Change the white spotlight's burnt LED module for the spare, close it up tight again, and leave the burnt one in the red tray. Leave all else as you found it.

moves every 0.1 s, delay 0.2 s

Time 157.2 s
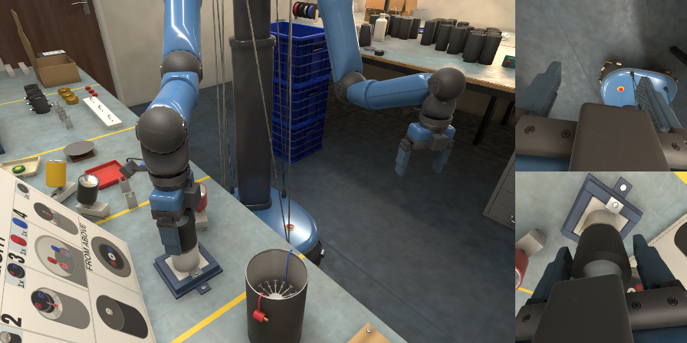C534 R464617368500600500486500401076e457559448 L608620430500600500401500487094e574587499

hold
hold
R500500501500500500472
hold
hold
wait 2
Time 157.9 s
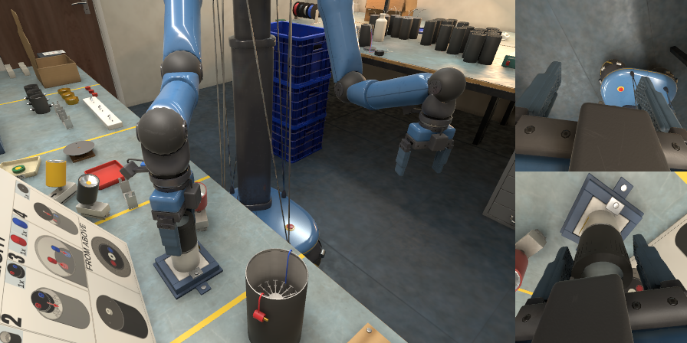C534 R464617368500600500486500401076e457559448 L608620430500600500401500487094e574587498

hold
hold
hold
R500495500
R500487500
R500475500
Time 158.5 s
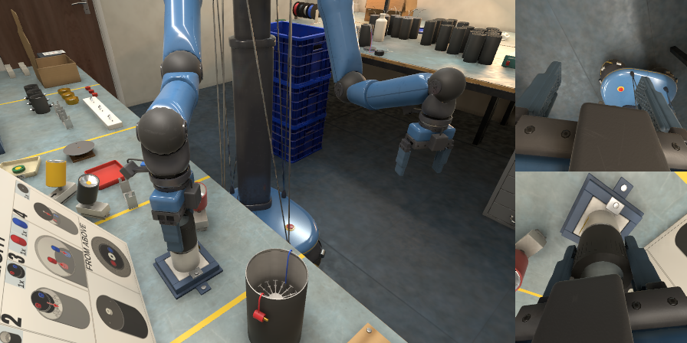C534 R464617368500600500486500401057e457559448 L608620430500600500401500487094e574587498

R500460500
R500452501499502500500
R500469503500504500500
R499478504499512499500
R499475507496523498500
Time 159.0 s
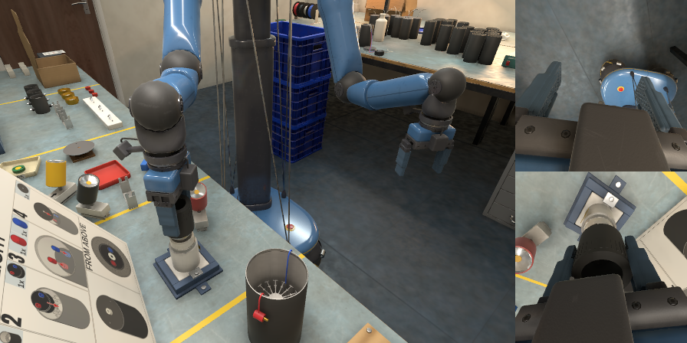C534 R464605368500600499485499401057e457558447 L607620430500600500401500487094e574587498

R498477515492528497500
R498487524488527495500
R498495531485526494500
R497500538486528493500
R496505547489532491500
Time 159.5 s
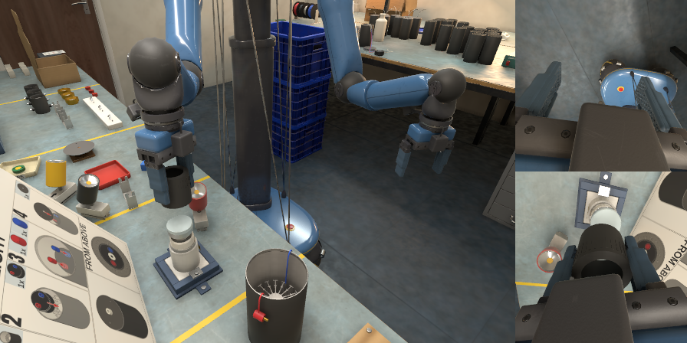C534 R464593374502599486447489416057e455568455 L608621430500600500401500487094e574587498

R495511553493536488500
R495516556496538486500
R495522556501540486500
R495530553506542486500
R496539547510544486500
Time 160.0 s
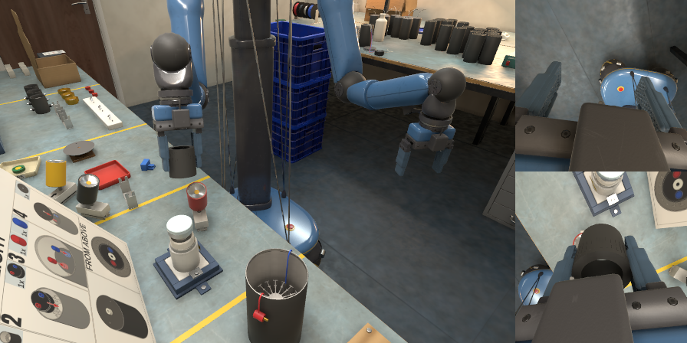C534 R461597401504594465406491467057e453589486 L608620430500600500401500487094e574587498

R497547539514545488500
R497551530517544492500
R498553521519541495500
R499546514516533498500
R499533507510523499500
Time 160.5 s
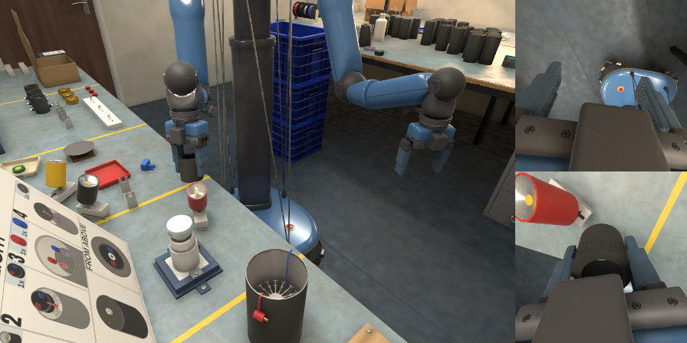C534 R459619425501599483414509549057e451595506 L608620431500600500401500487094e574587499

R500521503504513500500
R500515501501505500500
R500510500
hold
hold
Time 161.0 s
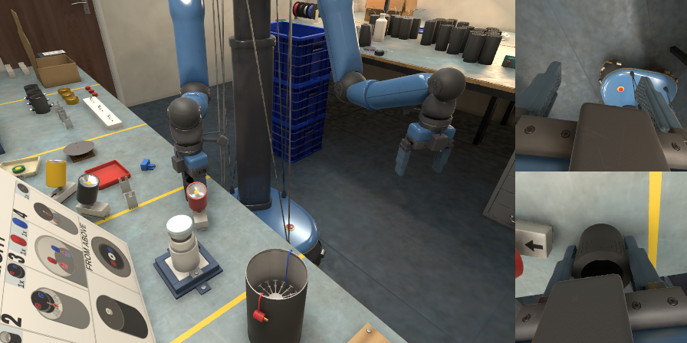C534 R459637428500600500439500579057e451595506 L608620430500600500401500487094e574587498

hold
R500503501500500500519
hold
hold
hold
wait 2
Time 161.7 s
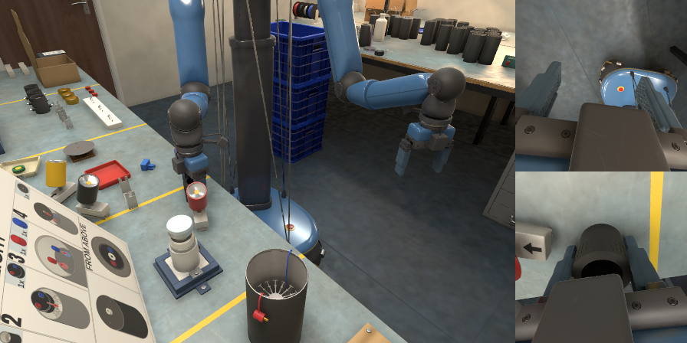C534 R459638429500600501439499579062e451595506 L608620430500600500401500487094e574587499

R500494500
R500486500
R500473498496500499491
R500457496488500498500
R501446489483500498500
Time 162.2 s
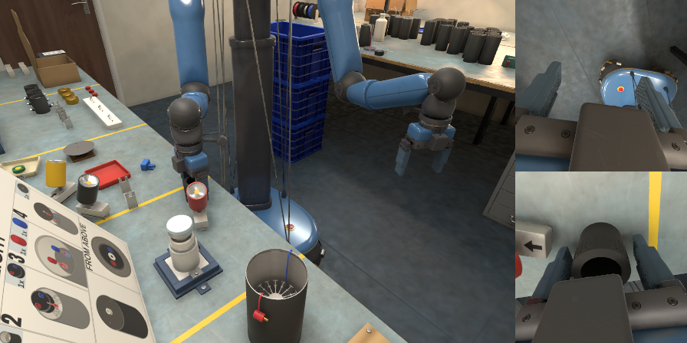C534 R459634428500600500439500579076e451595506 L608620430500600500401500487094e574587499

R502444477482500498500
R503451463485500499500
R504467450492500500500
R506481441499500500500
R506489438505500500500
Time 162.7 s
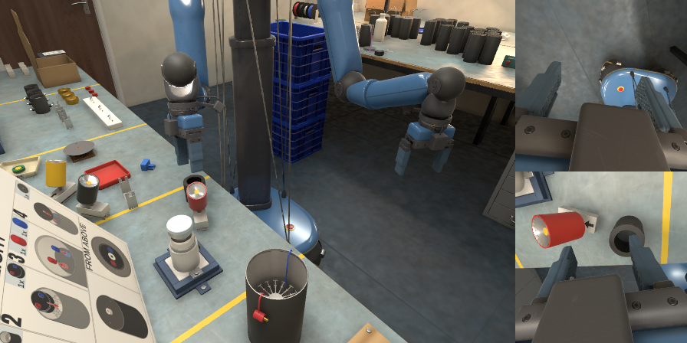C534 R460608418503596473439523576067e451594502 L608620431500600500401500487094e574587499

R505492442509500501500
R504493448511500501500
R504494453512500501500
R504498460511500501500
R503502465510500501500
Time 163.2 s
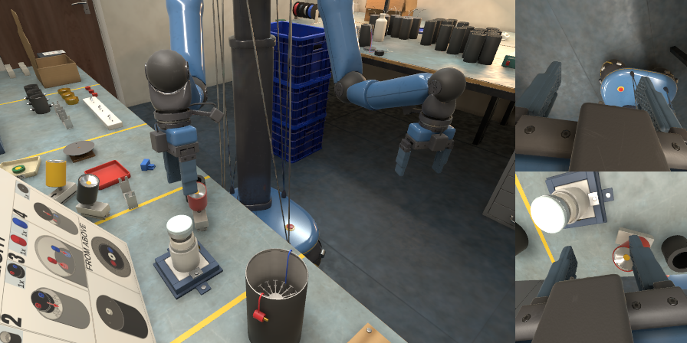C534 R463602386502599483439515578067e454579468 L608620430500600500401500487094e574587498

R503508471508500501500
R502520482504500501500
R501530492
R500527498
R500517500
